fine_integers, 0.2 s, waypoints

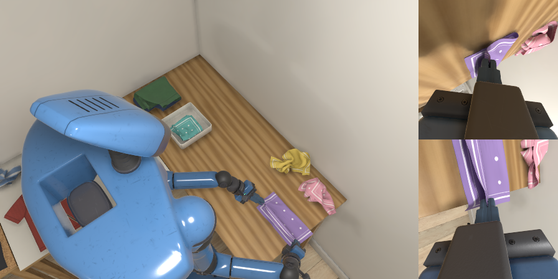R 457 -365 838, 65 36 -67, 72 -2 69, 2. L 466 -126 839, 48 -63 -61, 78 -2 63, 2. Base. Camera -26 -515 2378, 28 44 -85, 80 -60 -5
45720,-36514,83810,17430,19849,11091,195,46626,-12627,83916,17785,13487,-1,189,0,0,0

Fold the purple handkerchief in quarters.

46232,-36432,83981,17431,19841,11066,0,47247,-12828,84090,17793,13513,13,0,-2,-11,0
